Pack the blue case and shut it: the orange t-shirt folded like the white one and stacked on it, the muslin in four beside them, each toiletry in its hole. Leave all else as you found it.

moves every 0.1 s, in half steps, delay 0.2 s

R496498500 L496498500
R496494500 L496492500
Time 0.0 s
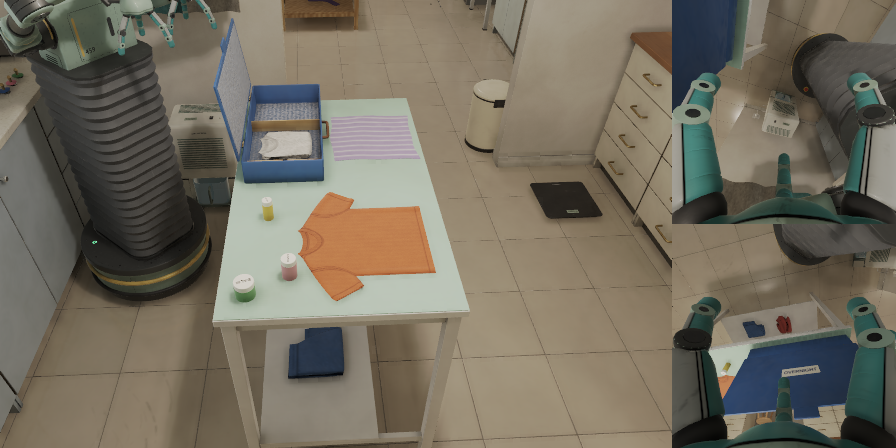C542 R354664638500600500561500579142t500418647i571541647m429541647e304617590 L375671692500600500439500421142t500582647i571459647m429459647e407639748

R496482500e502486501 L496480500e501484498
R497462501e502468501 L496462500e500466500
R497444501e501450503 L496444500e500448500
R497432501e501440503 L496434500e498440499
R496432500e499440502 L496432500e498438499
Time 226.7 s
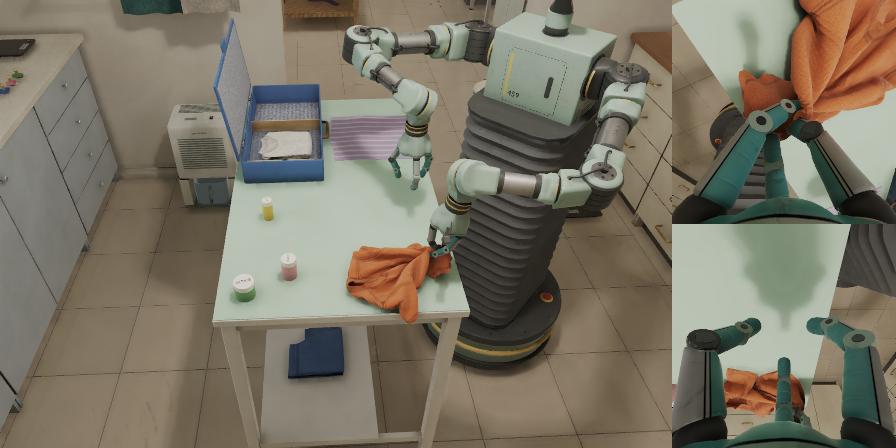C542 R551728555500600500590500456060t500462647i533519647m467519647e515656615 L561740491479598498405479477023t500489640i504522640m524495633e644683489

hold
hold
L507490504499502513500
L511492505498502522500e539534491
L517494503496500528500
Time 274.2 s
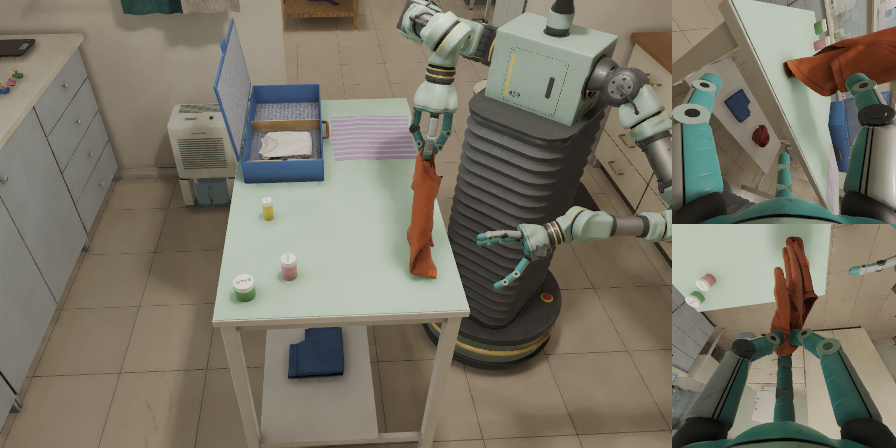C542 R548665494490596475580493441001t500494648i508507648m493505648e549625578 L595743492408537492464408483142t500581647i570460647m430460647e720718503

R501476506
R501476506
R501484506
hold
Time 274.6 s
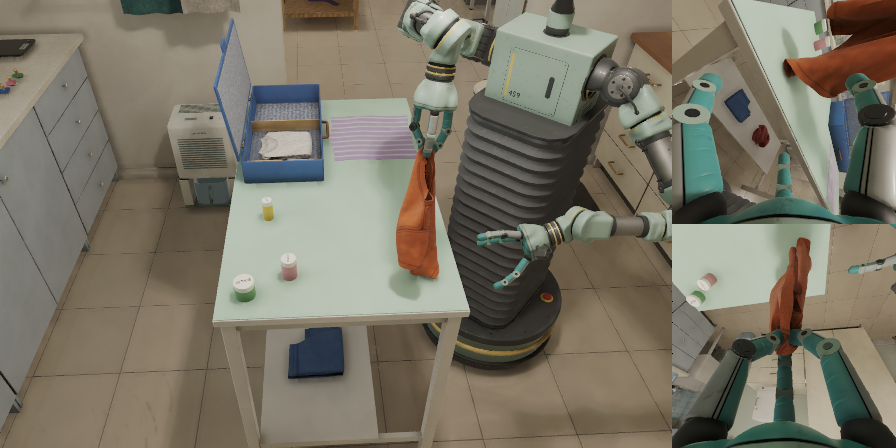C542 R548663494490596475580493441001t500494648i508507648m493505648e550624578 L595743492408537492464408483142t500581647i570460647m430460647e720718503

hold
hold
hold
R501494506
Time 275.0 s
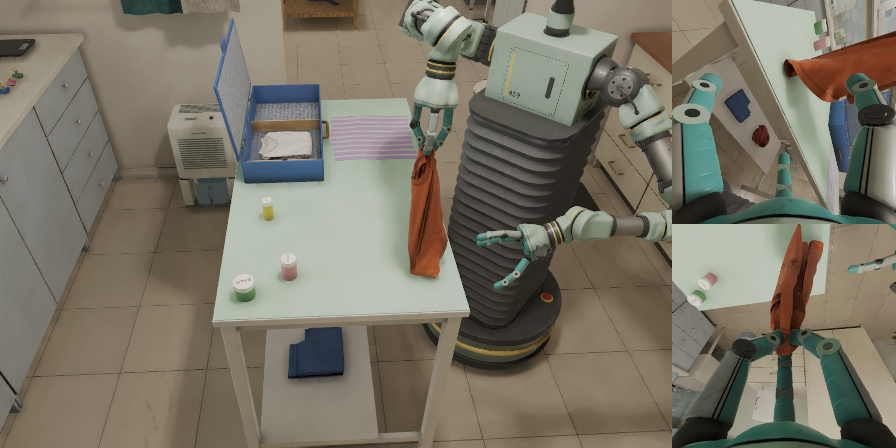C542 R548663494490596475580493441001t500494648i508507648m493505648e551624578 L595743492408537492464408483142t500581647i570460647m430460647e720718503

hold
R501490506
R501480506
R501474506
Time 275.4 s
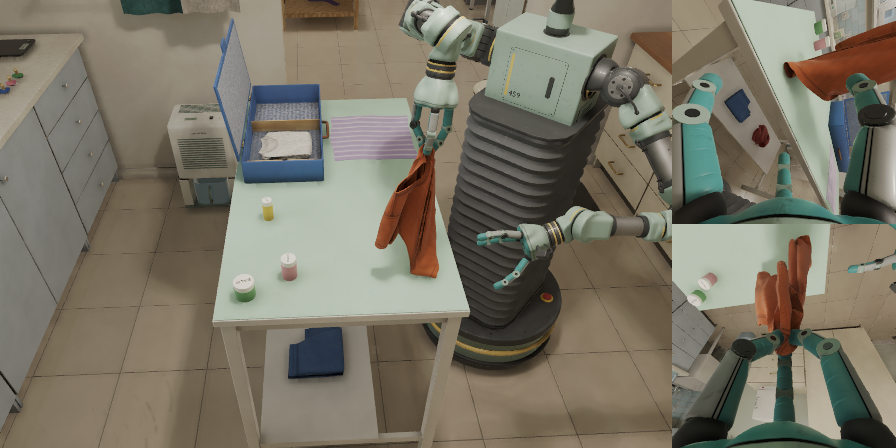C542 R548662494490596475580493441001t500494648i508507648m493505648e551624578 L595743492408537492464408483142t500581647i570460647m430460647e720718503

hold
hold
hold
hold
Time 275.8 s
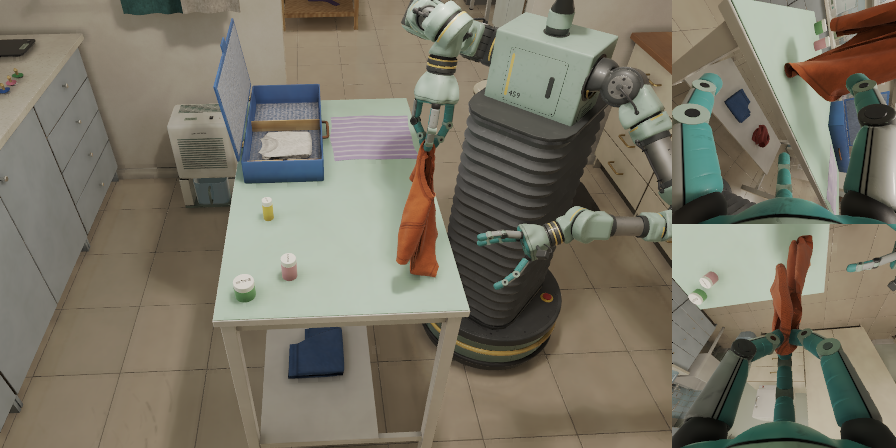C542 R548660494490596475580493441001t500494648i508507648m493505648e552622578 L595743492408537492464408483142t500581647i570460647m430460647e720718503

hold
hold
hold
hold
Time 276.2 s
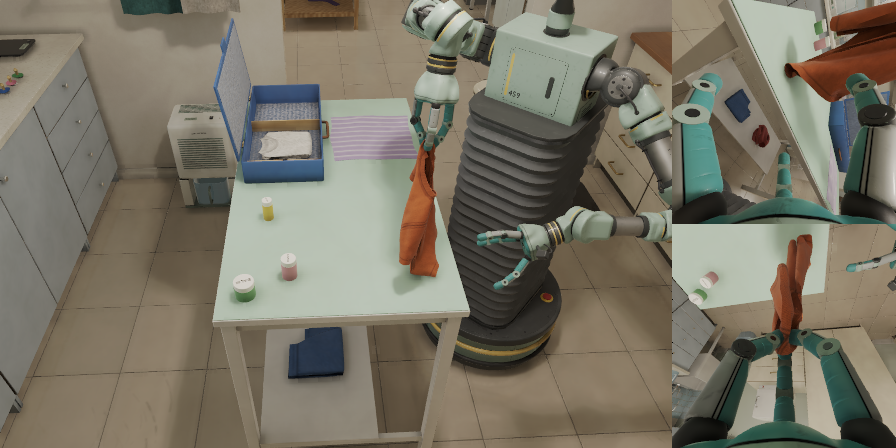C542 R548660494490596475580493441001t500494648i508507648m493505648e552622578 L595743492408537492464408483142t500581647i570460647m430460647e720718503

R500484507
R500474507
R501474506
hold
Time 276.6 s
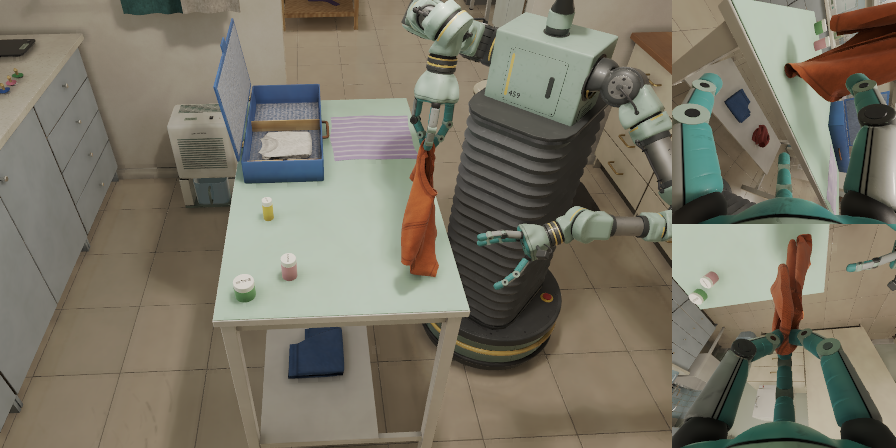C542 R548659494490596475580493441001t500494648i508507648m493505648e552622578 L595743492408537492464408483142t500581647i570460647m430460647e720718503

hold
R500488507497500501500
R500490507
hold
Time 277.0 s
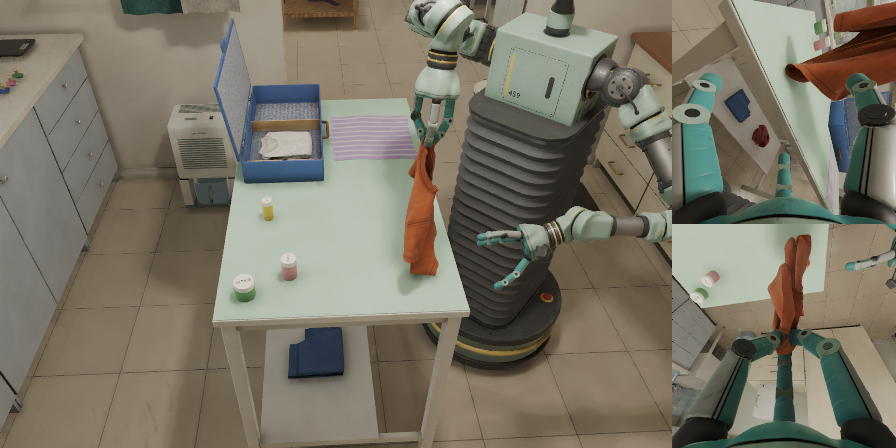C542 R548657494490596475580493441001t500494648i508507648m493505648e554621577 L595743492408537492464408483142t500581647i570460647m430460647e720718503

hold
hold
hold
hold
